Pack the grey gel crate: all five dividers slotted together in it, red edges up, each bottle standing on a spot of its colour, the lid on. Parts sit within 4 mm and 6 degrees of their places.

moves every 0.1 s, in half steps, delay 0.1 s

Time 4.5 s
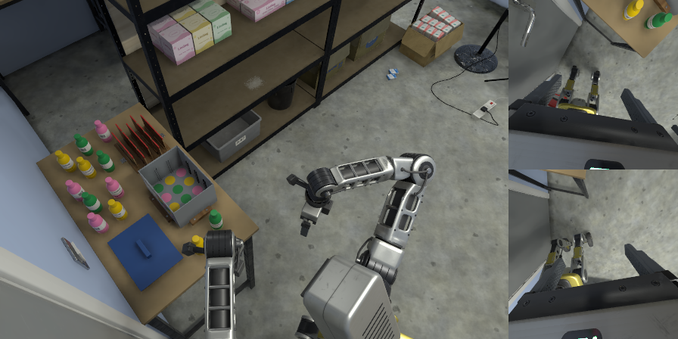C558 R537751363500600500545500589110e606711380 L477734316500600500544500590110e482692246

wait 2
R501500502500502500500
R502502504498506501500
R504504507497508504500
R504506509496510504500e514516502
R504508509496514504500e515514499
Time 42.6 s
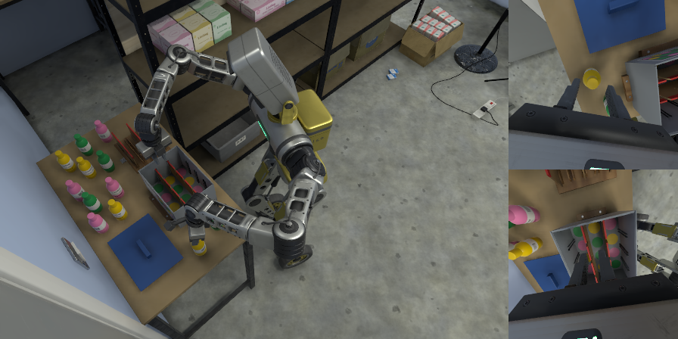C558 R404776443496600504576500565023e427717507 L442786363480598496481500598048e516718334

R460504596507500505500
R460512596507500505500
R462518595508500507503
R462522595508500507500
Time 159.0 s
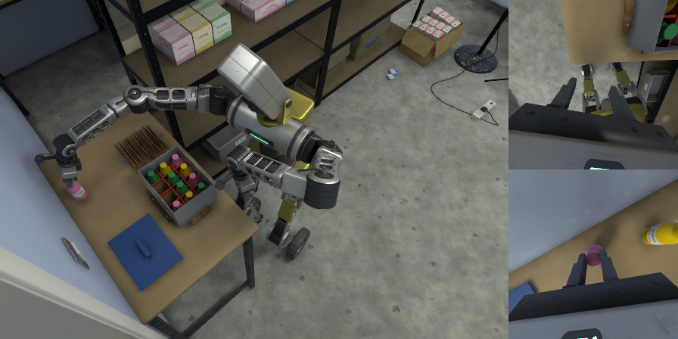C558 R317790422466593485458499591025e389737477 L484779401500600500458500591060e537700359

R560440499
R580444498
R590450498
R596454495
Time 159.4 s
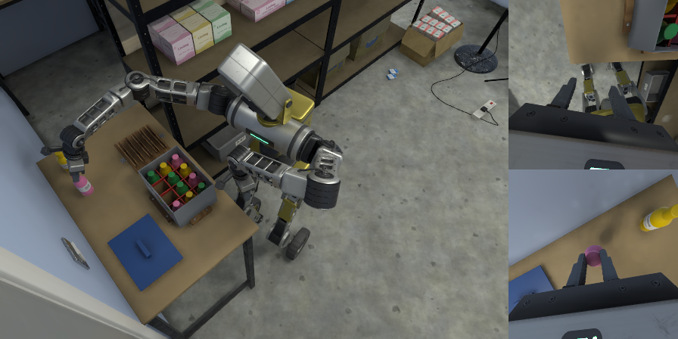C558 R335779421466593485458499591025e391731490 L484779401500600500458500591060e537700359

R596454495
R594454496
R594454496
R596454495e509482518
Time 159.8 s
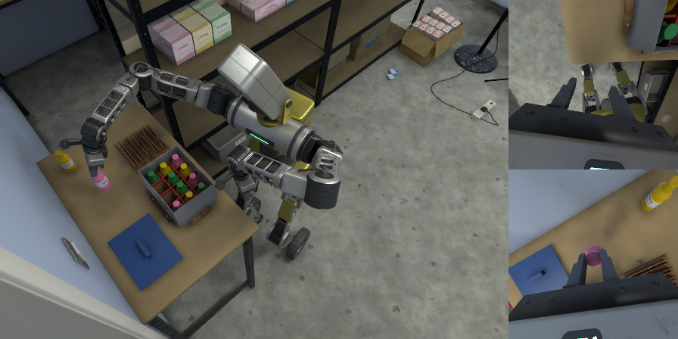C558 R353770420466593484458499591025e393729497 L484779401500600500458500591060e537700359

R597454497
R597454497
R594454496
R598462494
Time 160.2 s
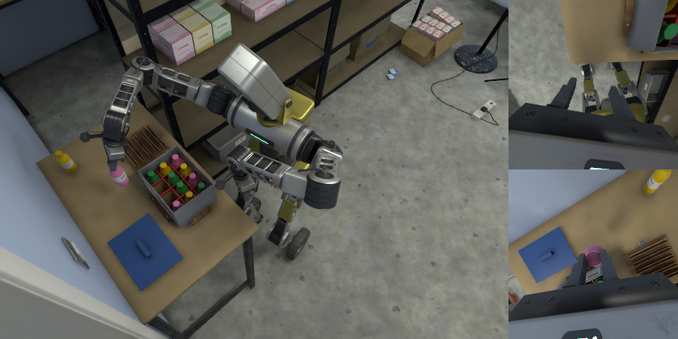C558 R376759420466593484458499591025e394725499 L484779401500600500458500591060e537700359

R602472494
R602484494e505472488
R596492495e506470486
R579496497
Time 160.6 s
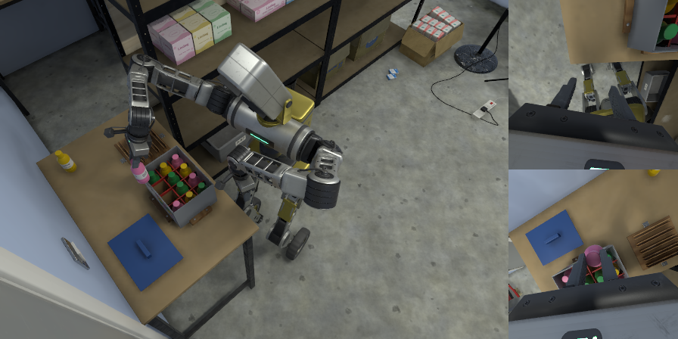C558 R397756419466593484458499591025e396719496 L484779401500600500458500591060e537700359

R555498497
R528500497
hold
hold
